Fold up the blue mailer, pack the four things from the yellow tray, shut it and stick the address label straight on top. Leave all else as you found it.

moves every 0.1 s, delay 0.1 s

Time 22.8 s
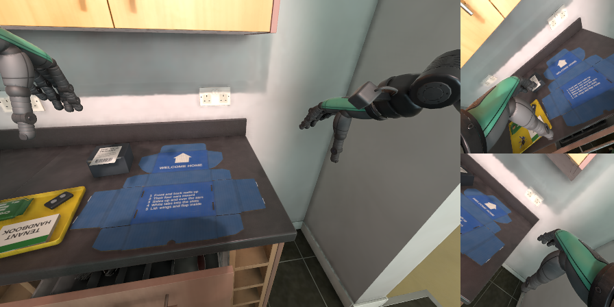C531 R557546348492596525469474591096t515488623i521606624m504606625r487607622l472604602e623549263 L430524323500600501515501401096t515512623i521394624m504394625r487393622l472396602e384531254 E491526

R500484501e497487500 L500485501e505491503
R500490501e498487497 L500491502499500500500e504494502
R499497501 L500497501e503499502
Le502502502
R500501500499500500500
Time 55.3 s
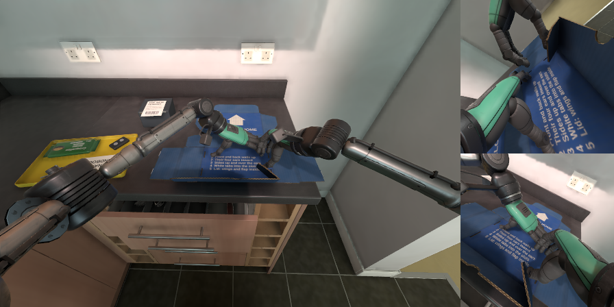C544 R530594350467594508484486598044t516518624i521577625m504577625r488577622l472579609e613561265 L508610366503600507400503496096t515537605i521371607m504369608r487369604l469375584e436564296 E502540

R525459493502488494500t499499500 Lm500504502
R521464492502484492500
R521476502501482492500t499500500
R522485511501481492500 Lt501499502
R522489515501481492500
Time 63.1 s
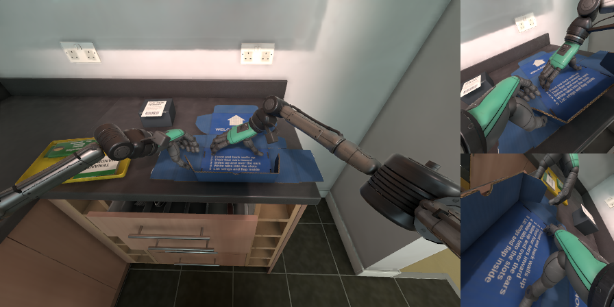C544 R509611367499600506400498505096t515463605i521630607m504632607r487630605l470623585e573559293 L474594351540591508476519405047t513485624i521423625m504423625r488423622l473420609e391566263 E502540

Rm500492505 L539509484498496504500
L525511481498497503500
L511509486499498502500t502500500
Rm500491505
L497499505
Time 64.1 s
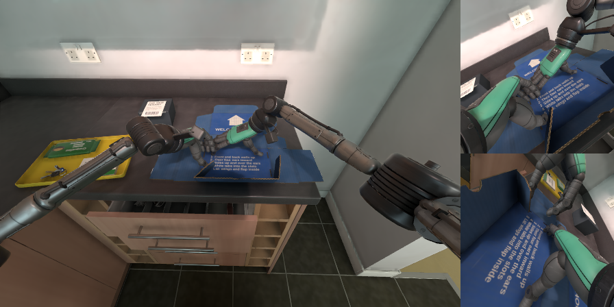C544 R509611367499600506400499505096t515463606i521630607m504632607r487630605l470624585e573559293 L482594352533594507481514403045t516483625i521423625m504423625r488423622l473420609e398571270 E502540

L468489516503510502500
Rm500489506 L484494518504514504500
Rt501504503i501499500 L496498520505517505500
L499499520505518505500
Ri501500499 L498499519505518505500
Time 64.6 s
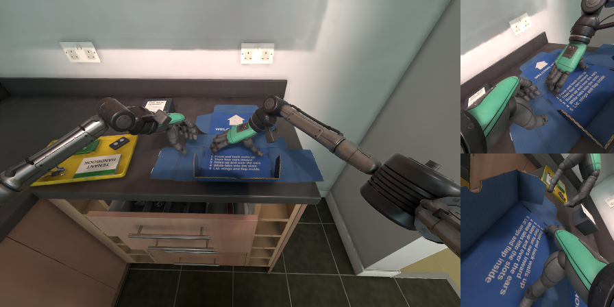C544 R509611367499600506400499505096t515463606i521630607m504632608r487630605l469624585e573559294 L469588360529595506462517409046t515484625i521423625m504423625r488423622l473420609e394564271 E502540

L497499519505518505500
Rm500488506 L497499519505518505500
L497499520506518504500
L496500521508517502500
L494500522510516499500
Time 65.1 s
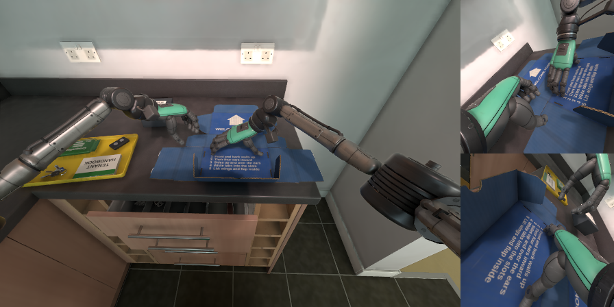C544 R509611367499600507400498505096t515463606i522630606m504631608r487630605l469624585e573559293 L467587369523597506434520427046t515484625i521423625m504423625r488423622l473420609e400563279 E502540

L491501523511512494500
Rm501487506 L489502523512507489500
L487504522512504487500
L487504522513504486500
L487504522513504486500
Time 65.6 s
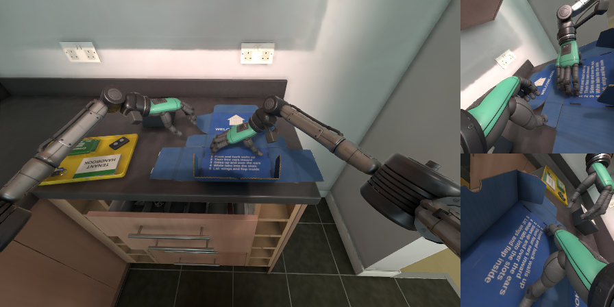C544 R509611367499600507400498505096t515463606i522630606m504631608r487630605l469624585e573559293 L463587380537591519426541446046t515484625i521423625m504423625r488423622l473420609e406567281 E502540

L488505521512503486500
L490504518510502489500
Rm500487506 L494503513508502492500
L497502508505501496500
hold
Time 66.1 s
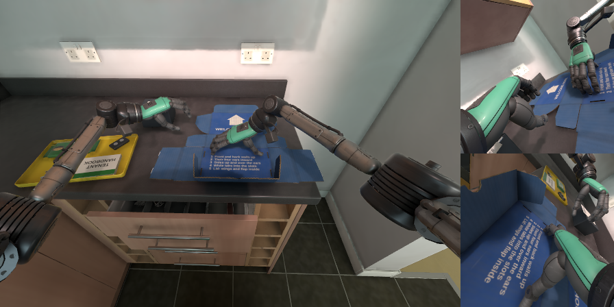C544 R509611367499600506400498505096t515463606i522630606m504631608r487630605l469624585e573559293 L459588390556576533435565461046t515484625i521423625m504423625r488423622l473420609e414571285 E502540

Rm500486506
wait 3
Rm501486507
L501501502
hold
Rt500505504
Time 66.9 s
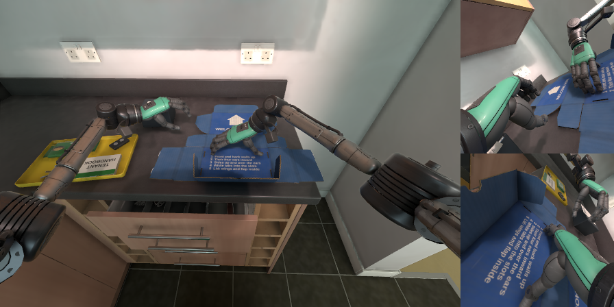C544 R509611367499600506400498505096t515463606i522630606m504631608r487630605l469624585e573559293 L458588390557575534436567462046t515484625i521423625m504423625r488423622l473420609e415571285 E502540

L500501501
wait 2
R503500499t500506506i500495505m500490507r500496504l502495505 Lt500504500i500496500m500496500r500496500l500496500
R503488499t500511509i500490509m500488509r500490508l502491510 Lt500509500i500490500m500490500r500490500l500491500
R502469500t501512510i500488510m500487510r500488510l502488511 Lt500514500i500486500m500486500r500485500l500489499
R501452500t500509507i500487509m500488509r500488509l501488509 Lt500513500i500487500m500487500r500487500l500492498
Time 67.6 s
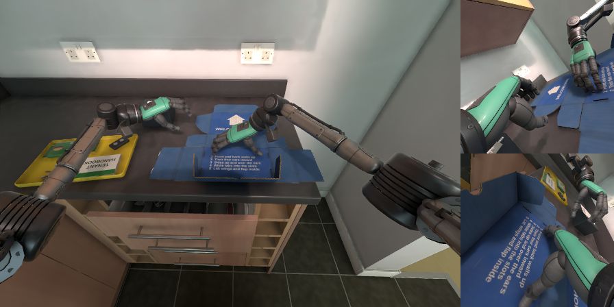C544 R509609367499600506400499506096t515468610i522625611m504624613r487626609l471618591e574559293 L458588390557575534436567462054t515487625i521418626m504419625r488418622l472415610e415571285 E502540

R501444498500504500500t500506504i500487509m500489508r500488508l500489508 Ll500494498
R503449495500508501500t500504502i500487507m500488506r500487506l500490507e518481501 Ll500496498
R505464493500513503500t500504502i500487505m500487503r500487504l500491505
R506479491500517504500t500505503i500488502m500488501r500489502l501493504
R507489490499519504500t500508504i500492501m500489500r500490501
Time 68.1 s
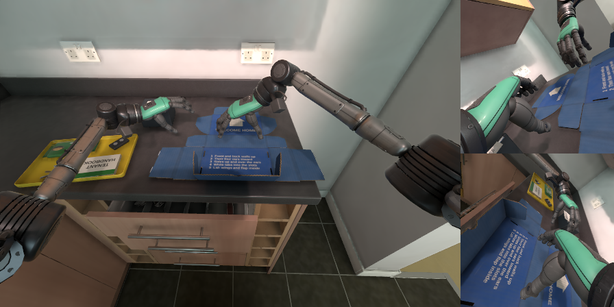C544 R510586365499600506401498516096t515480619i521604624m504605625r487605621l472600604e582550293 L458588390557575534436567462080t515501625i521406626m504406625r487405622l473407608e415571285 E502540

R506490490499520504500t500509504i500490500m500488500r500488500
R506490490500520504500t500512503i500488500m500487500r500489500l500495502
R506490489500520505500t500510502i500488500m500488500r500489500l500491503
R507490489500520505500t500509501i500487500m500488500r500488500l500492502
R506490489500520504500t500510500i500495500m500495500r500490500l500492501
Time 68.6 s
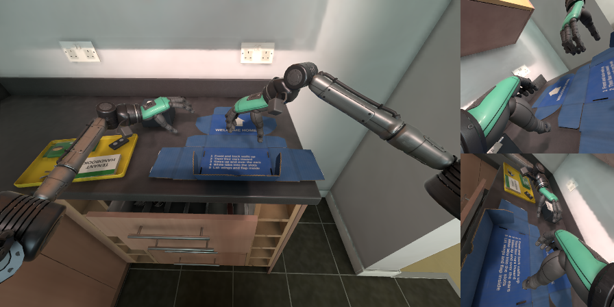C544 R513580360494600508413491548075t515495624i521586625m504585625r488587622l472592608e594552287 L458588390557575534436567462080t515501625i521406626m504406625r487405622l473408608e415571285 E502540

R506491488501519504500t500512500i500495500m500495500r500495500l500494500
R505493485501519503500t500511500i500497500r500497500l500494500
R505498479503519503500t500511500l500495500
R504502473505519502500t500505500i500497500m500498500
R504505469506519502500t501519497i499489498m500495499
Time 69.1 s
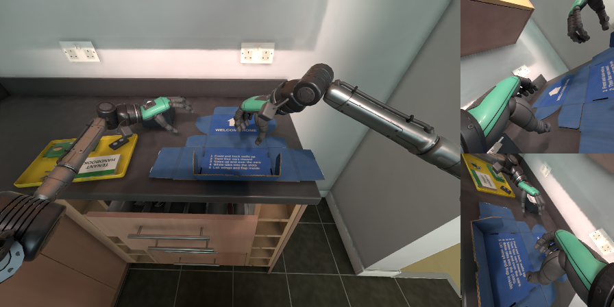C544 R516576353491599513435484574050t515511625i521577625m504576625r488577622l473581609e603552280 L458588390557575534436567462080t515501625i521406626m504406625r487405622l473408608e415571284 E502540

R504504469506519502500t500503500i499500500m500501500
R504504470506519502500t500500501i500503500e508506488 L500500500
R503505470507519501500t500495501m500503501e504507492
R503505470507519501500t500498500
R503507470507518501500
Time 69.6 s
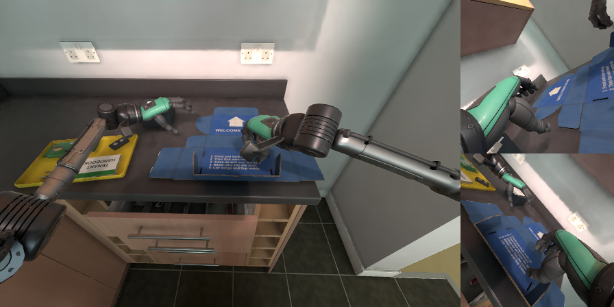C544 R518579339494596528464472589043t515518625i521575625m504576625r488577622l473579609e609556273 L458589390557575534436567462080t515501625i521406626m504406625r487405622l473408608e415571285 E502540

R503513474506516502500
R502521478504514501500
R501526487502509500500
R500524495
R500516500
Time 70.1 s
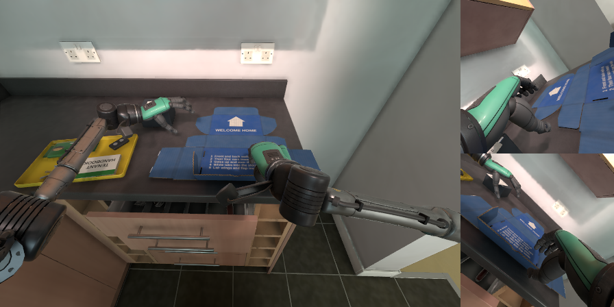C544 R520586327500593538488463592044t515517624i521576625m504577625r488577622l473579609e606565270 L458589390557575534436567462080t515501625i521406626m504406625r487405622l473408608e415571285 E502540

R500506500
hold
hold
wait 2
R500499499 L500499499
L500498498
